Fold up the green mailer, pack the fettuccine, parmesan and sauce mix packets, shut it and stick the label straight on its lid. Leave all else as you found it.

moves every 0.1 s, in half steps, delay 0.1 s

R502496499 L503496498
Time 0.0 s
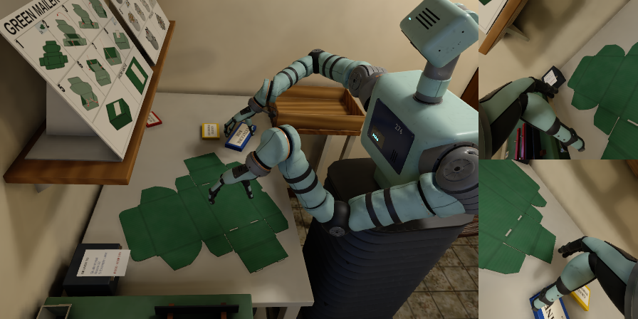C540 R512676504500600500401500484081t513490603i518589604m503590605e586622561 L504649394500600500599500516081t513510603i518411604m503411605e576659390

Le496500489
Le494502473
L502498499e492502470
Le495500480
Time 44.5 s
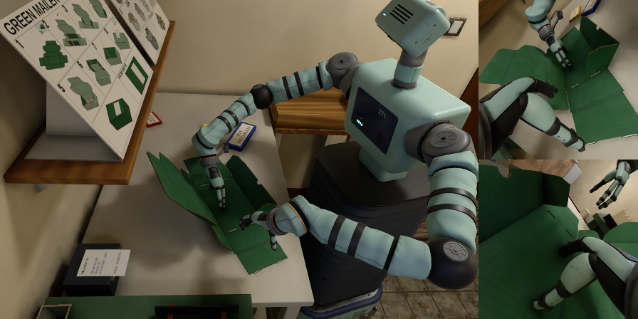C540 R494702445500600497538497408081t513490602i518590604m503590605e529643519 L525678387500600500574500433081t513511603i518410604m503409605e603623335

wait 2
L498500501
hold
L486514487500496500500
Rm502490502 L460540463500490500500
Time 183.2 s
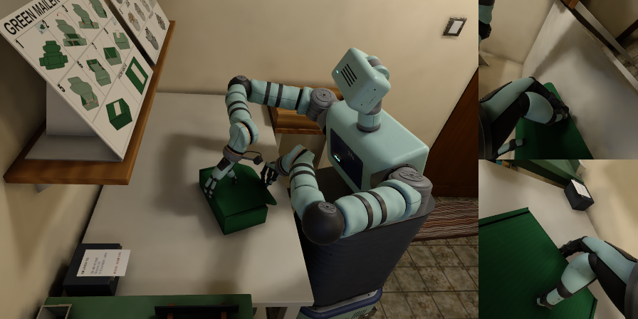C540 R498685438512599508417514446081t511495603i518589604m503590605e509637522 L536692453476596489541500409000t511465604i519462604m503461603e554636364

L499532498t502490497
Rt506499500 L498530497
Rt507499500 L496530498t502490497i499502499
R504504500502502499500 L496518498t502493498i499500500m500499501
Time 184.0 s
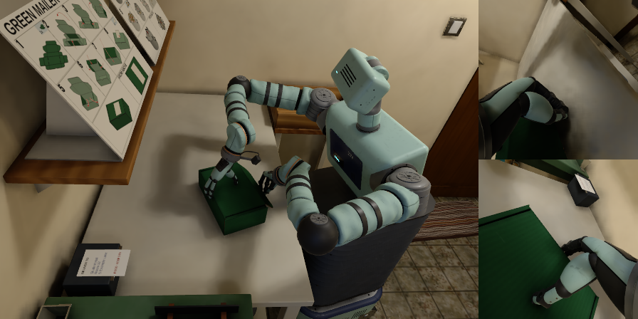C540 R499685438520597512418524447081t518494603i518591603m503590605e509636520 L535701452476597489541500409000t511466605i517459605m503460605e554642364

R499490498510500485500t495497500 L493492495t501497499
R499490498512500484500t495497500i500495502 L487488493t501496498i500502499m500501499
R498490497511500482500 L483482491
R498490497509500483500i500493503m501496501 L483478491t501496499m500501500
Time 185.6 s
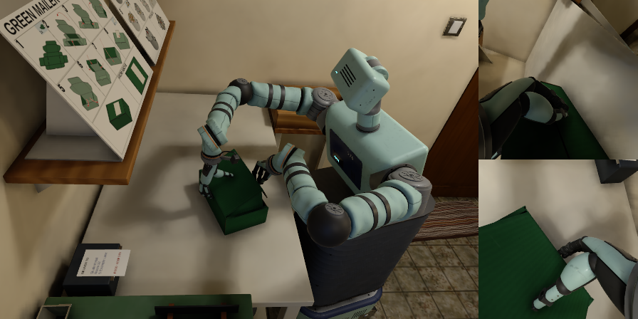C540 R496681437550581531432559457081t513489603i517584606m504588605e509632505 L528686449476597489541500409000t512465604i519458605m504459605e557630361

R503496501 L500488500
Ri500491502
Ri500493502
Rt500502501i500492501
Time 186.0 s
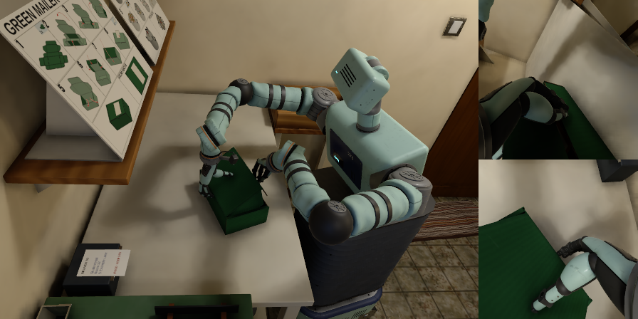C540 R496681436551580532433561457081t513488603i517581606m504589605e509632504 L528684449476597489541500409000t512465604i519458605m504459605e557628361

Ri500493501 L496496498502500496500
Rt500503501i500494501 L491494496504498491500
L487492493505498488500
Rt501504501i501495501 L484492493508500486500e507500492
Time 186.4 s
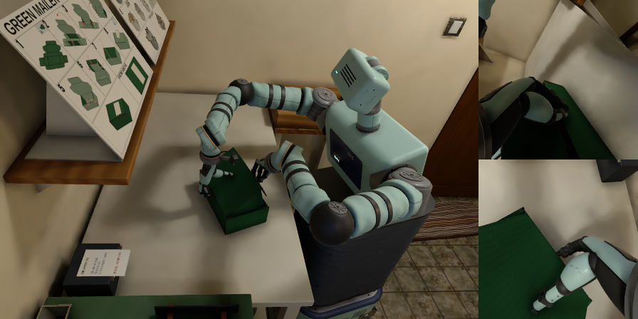C540 R496681436551580532433560457081t512488603i517581606m504589605e509632504 L527684448481598491541499409000t512465604i519458605m504459605e558628360

R506500503498500504500 L488492491508500486500
R510502506493500511500 L497492490506498490500
R513504507488500516500t501505502i500496500 L503492489503498494500t501492497i499506498m500503498
R514506508488498519500i500496500 L507494487t502487494i498509496m500505497
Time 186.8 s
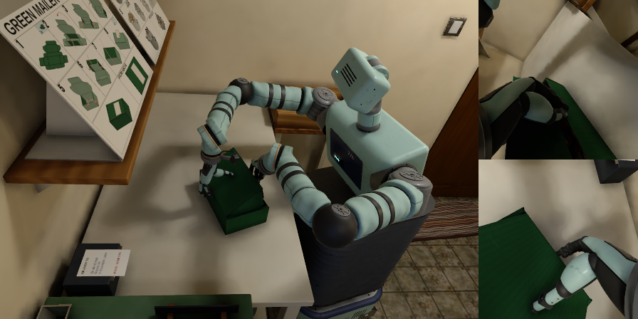C540 R496681437547583530430556456081t513488603i518582606m504589605e509632508 L525684447490599495541500409000t512464604i519458605m504458606e559628358

R513506507488500519500 L507496484t502489496i498508497m500505498
R512506505489500518500 L507496484t502489496i498508497m500504498
R513506507489500518500t499503501i500493502 L517490493499500503500t503488496i499509497
R513508507487500517500i500492502 L531482503498500505500
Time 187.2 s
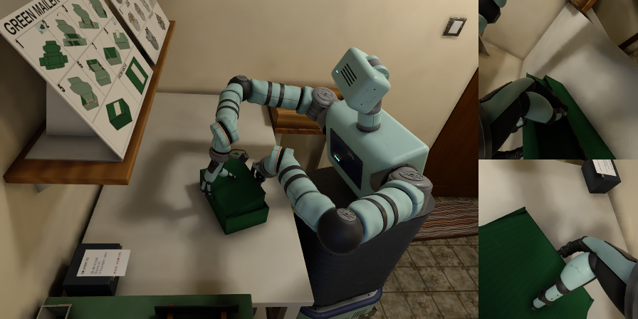C540 R498682437535591523423542452081t514490604i518583605m504589605e509633514 L527684444490599495541500409000t511463604i517458605m503458605e561628355

R510508506491498512500i500492502 L543478491t503491497i500508497
R506502503497498506500i500495501 L548480463499500498500t502494498i499504498m501502499
Rt499502500 L551482444502500495500t502500500i499500500m501500500
Ri500499500 L551482436503500494500t501501500i500499500
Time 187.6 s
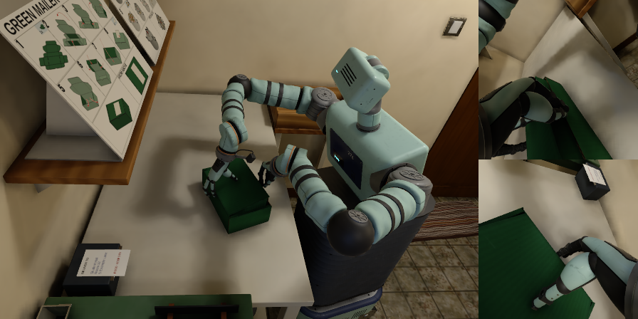C540 R499684438528594518421533449081t513491604i518578607m504589605e509634517 L536680439489599495541500409000t511463604i518460605m504459605e569624347

R504502502495500507500t499501500i500500499 L546480428505500488500t501499499m500501500
R505508504488500519500i500501499 L540476416506500483500t501497499
R505508504485500522500i500501500 L526480432506500485500
R505506504488500519500i500505500 L511488471t501497499
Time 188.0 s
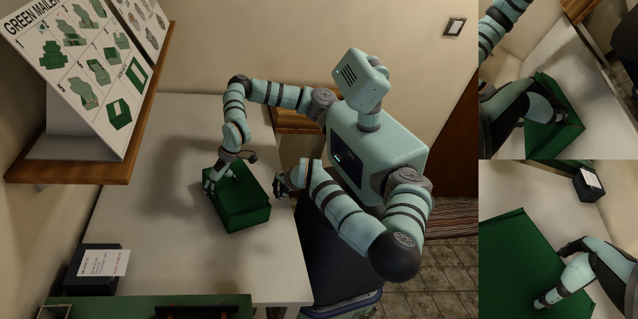C540 R499685438520597513418524448081t513490603i518578606m504589605e509635521 L545676422497600499541501409000t511465604i518460605m504459605e587623335

R503506505490500515500i500509498 L502496496500500496500
R502506503490500515500i500508498
R501504502491500512500i500505498 Lm500501499
R504502502493500508500t500502500
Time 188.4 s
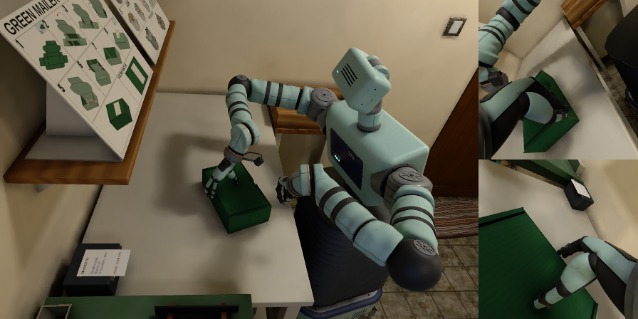C540 R499686438509599505416510446081t513489603i518586605m504589605e510637524 L545676420500600500541500409000t511465604i518460605m504459605e588623334

R504504502497500506500
hold
Rt501504501
Rt501504501
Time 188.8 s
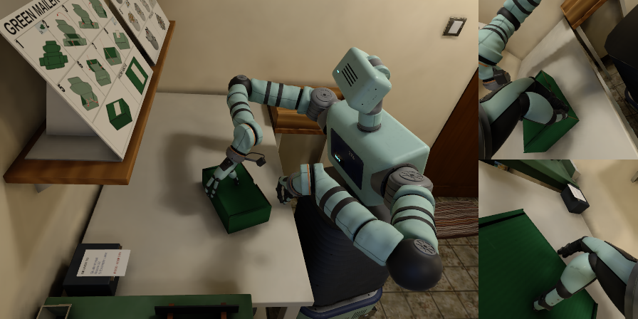C540 R499686438506600504416507446081t512489603i517586605m504589605e510638524 L546676420500600500541500409000t511465604i518460605m504459605e588623334

Rt501505501
R501506502498500504500
Li501499500
L500496500
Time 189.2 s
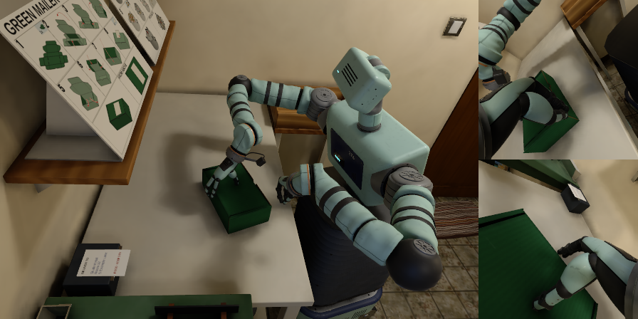C540 R499686438506600504416507446081t512490603i517586605m504589605e510638524 L546675420500600500541500409000t511465604i519460605m504459605e588623334

Lt500498499
hold
hold
Rt502504501 L501498502t500497498
hold
Rt502505501
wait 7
Rt502504501
hold
hold
hold
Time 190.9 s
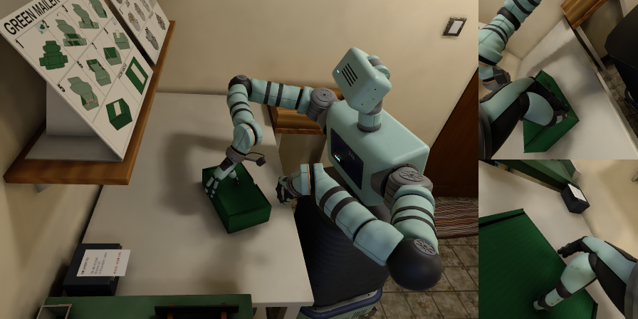C540 R499686438506600504416507446081t513490602i518587605m504589605e510638524 L546675420500600500541500409000t511466603i519460605m504459605e588623334

hold
hold
hold
hold
Rt502505501
hold
hold
hold
hold
hold
hold
hold
hold
hold
Lt501497500
hold
Li500499500
hold
hold
Rt503505501
hold
hold
Lt500497499
R500506500
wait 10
Li501498501
Rt502505501
hold
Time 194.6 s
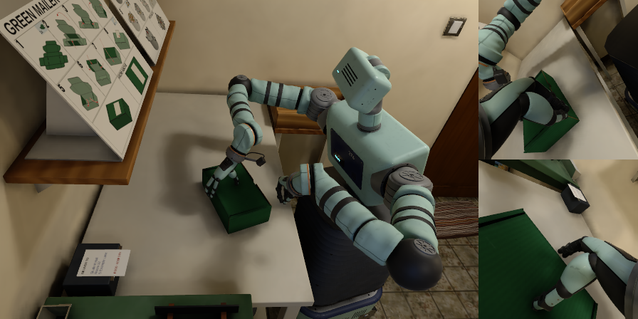C540 R499686438506600504416507446081t513489602i518588605m504589605e510638524 L546675420500600500541500409000t511465604i519459605m504459605e588623334

Lt500498499
hold
Li499501499
hold
hold
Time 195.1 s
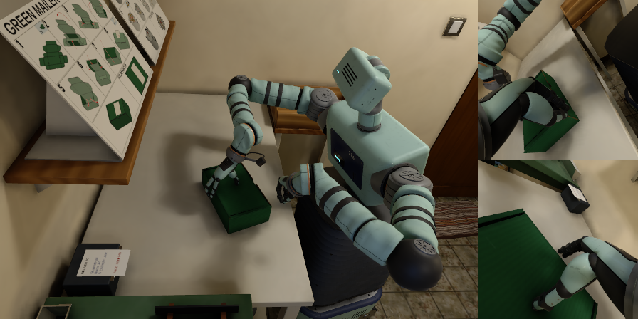C540 R499686438506600504416507446081t513489602i518588605m504589605e510638524 L546675420500600500541500409000t511465603i519459605m504459605e588623334

hold
hold
R504500502505500493500t502507503i500499500m500499500 L462496478503486505500
R506490503512498481500t500515503i500493501m500493500 L424496456506470510500t500501500i500499501m500498500
R505460502509498488500t499517501i500489500m500488500 L413496448507466512500t499509501i500492502m500491501
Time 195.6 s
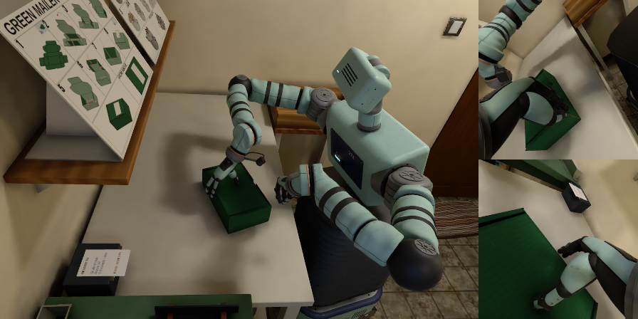C540 R500686439512599507417514446081t514493604i517586605m504589605e510636523 L539675417497600501548502412000t511465603i519458605m504459605e590624333

R505432504501496497500t499511500m500488500 L415494447507466512500t499516501i500484501m500485501
R500436521497484499500t500508499i500506498m500488500 L415492447507466512500t500515501i500485500m500488500e501506497
R495456535495472498500t500509500m500488500 L416492449505466513500i499489498m500490499
R489480541494466497500t500510500m500488500 L412494451505466513500t501504500m500495500
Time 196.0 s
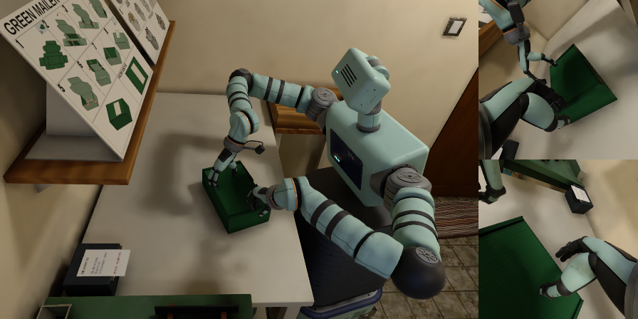C540 R500675441514598510423517439056t513509605i517582605m504573605e511631528 L520675405489599505568512428023t511479605i519444607m504445605e590626333

R487494542493464495500t500504500m500490500 L411496449505466513500i499498499m500497500
R490498543494464494500t500503500m500495500 L410496447508464514500t501500500
R491498542494464497500t500500499i500496501m500500499 L413494448506464515500
R491498542494464497500t500504499i500493501m500500499 L414494450505466513500t501499500i500501500
